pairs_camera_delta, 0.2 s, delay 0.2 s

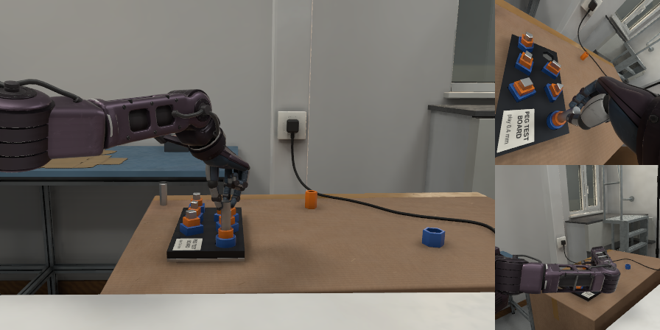R -42 68 814, 3 98 19, 62 -16 77, 11, tips 13 26 105, 20 47 106, 5 51 105, -8 35 49, -18 35 45. Base. Camera 321, 1 -98 -19

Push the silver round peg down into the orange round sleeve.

position x=-1 y=+27 z=+4 grip=-11 thumb thumb_x=+0 thumb_y=+6 thumb_z=-2 index index_x=-1 index_y=-4 index_z=-1 middle middle_x=+0 middle_y=-3 middle_z=-1 ring ring_x=+0 ring_y=-1 ring_z=+0 little little_x=+0 little_y=+0 little_z=+0 | base forward=+0 left=+0 turn_left=+0.0
